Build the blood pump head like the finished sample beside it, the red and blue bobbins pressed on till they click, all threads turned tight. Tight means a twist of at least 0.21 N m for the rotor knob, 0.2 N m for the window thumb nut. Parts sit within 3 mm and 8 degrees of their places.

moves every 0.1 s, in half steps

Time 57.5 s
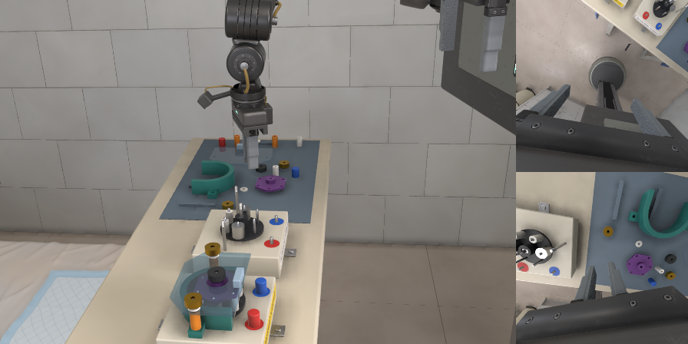C525 R491629540499600500473500596023e507532590 L570557463500600500483500599110e576477397

R532538602500474500500
R531538603502474499500e528514587
R531536603502474499500e533514584
R530536599500474500500e539516584
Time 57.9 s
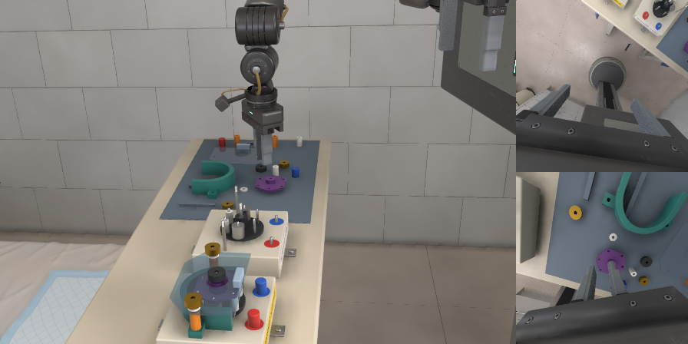C525 R497637562500600500455500589023e513536609 L570557463500600500483500599110e576477397

R530536596500474500500e543524583
R526530584500478500500e544532578
R520524571500482500500e541534565
R515520552500488500500
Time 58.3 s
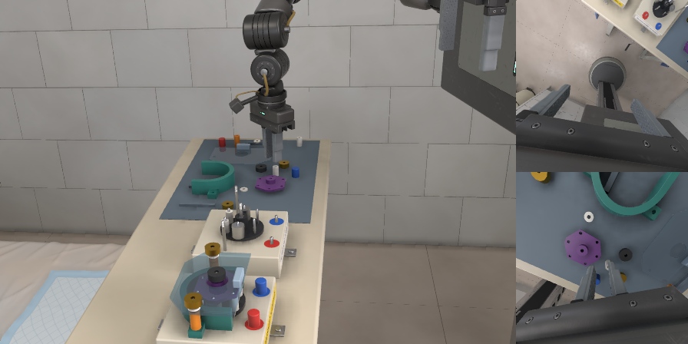C525 R502643579499600500442500581023e522542626 L570557463500600500483500599110e576477397

R510512533502492499500
R506506513
hold
hold
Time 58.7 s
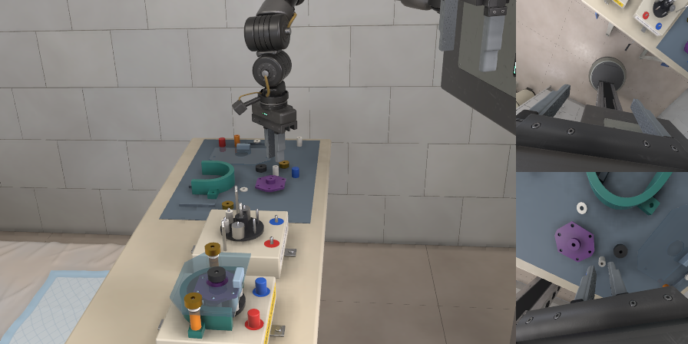C525 R503644581500600500440500580023e524543629 L570557463500600500483500599110e576477397

R500498500
hold
hold
R500510500
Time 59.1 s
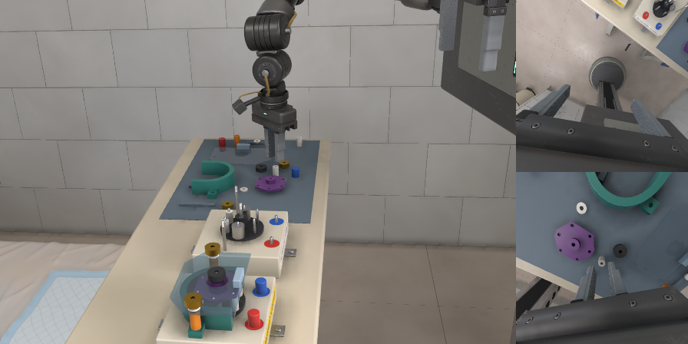C525 R503644582500600500440500580023e524543629 L570557463500600500483500599110e576477397

R500522500
R500530500
R498532501
R500526500
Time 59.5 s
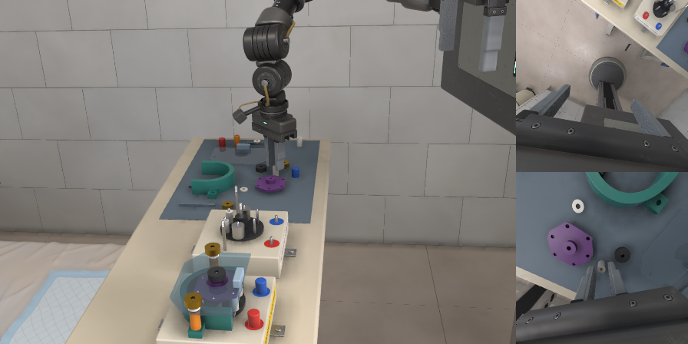C525 R503650582500600500440500580023e523547628 L570557463500600500483500599110e576477397

R500518500
hold
R500502500
hold
R502500499500500500477
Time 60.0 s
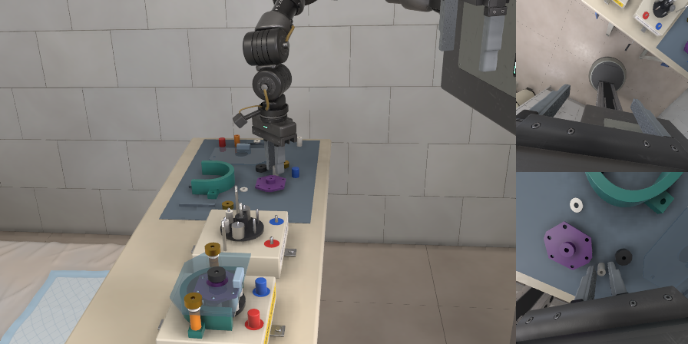C525 R503652582500600500440500580023e523548628 L570557463500600500483500599110e576477397

hold
R500500500
hold
hold
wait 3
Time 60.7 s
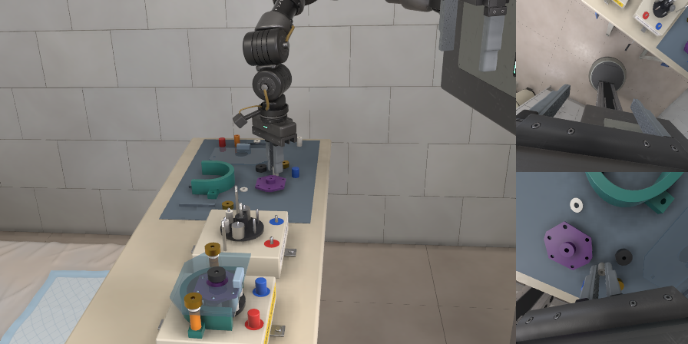C525 R503652582500600500440500580013e523548628 L570557463500600500483500599110e576477397

R502482499
R501466494
R497458480498506501500
R496462462500512500500
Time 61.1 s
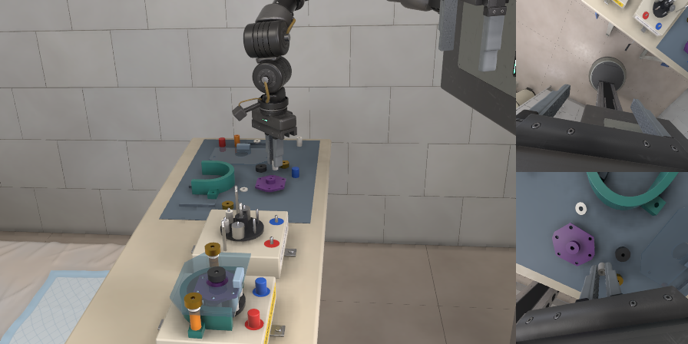C525 R503647581500600500440500580013e523545628 L570557463500600500483500599110e576477397

R493468442500520500500
R490474426500524500500e461482441
R488478410500524500500e454480422
R486478402500524500500e453486412
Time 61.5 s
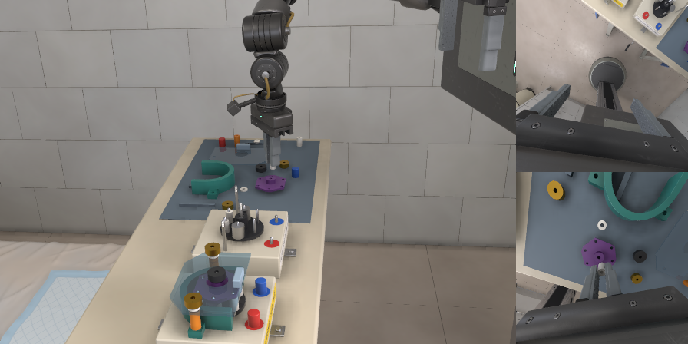C525 R501641565499600500455500589013e516541616 L570557463500600500483500599110e576477397

R485476394500526500500
R487476393500530500500
R485476394500530500500
R485476394500530500500
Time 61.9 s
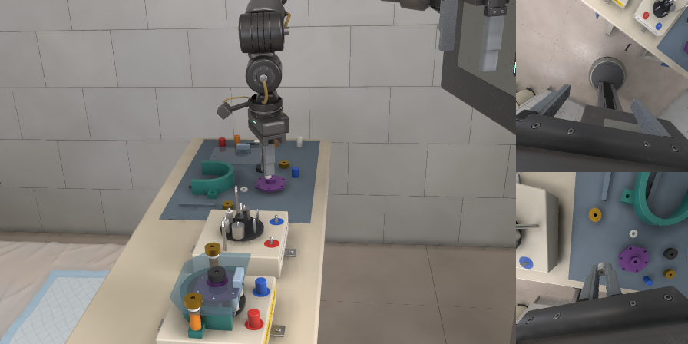C525 R498636543500600500474499597013e508540597 L570557463500600500483500599110e576477397

R487476393498530501500
R487478396498528501500e486486404
R488478397500526500500e490484401
R488478405500522500500e497476403
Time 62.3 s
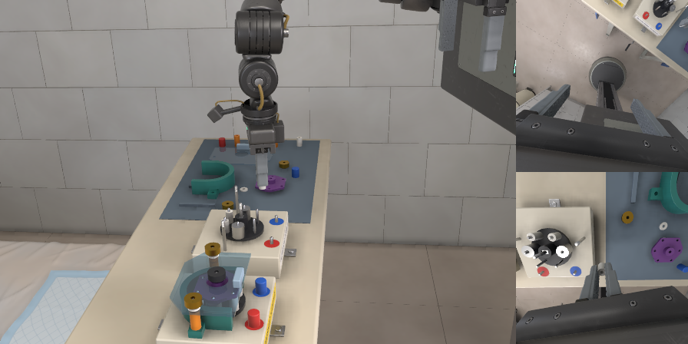C525 R495631521500600500495500600013e504537576 L570557463500600500483500599110e576477397

R489482422498518501500e502476419
R490488439498516501500
R494494454498516501500
R496500462500516500500
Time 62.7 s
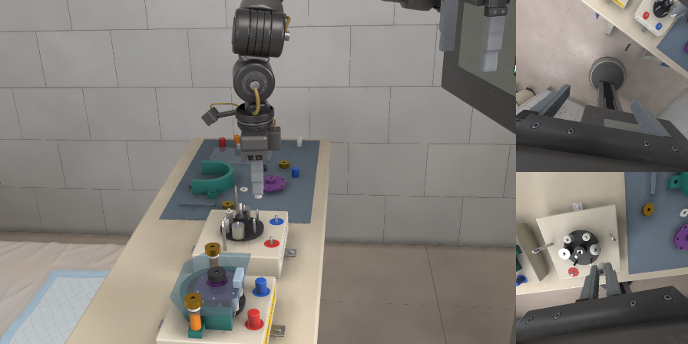C525 R494628507499600500508500600013e505534562 L570557463500600500483500599110e576477397

R496506472500512500500
R497510480500508500500
R497508487
hold
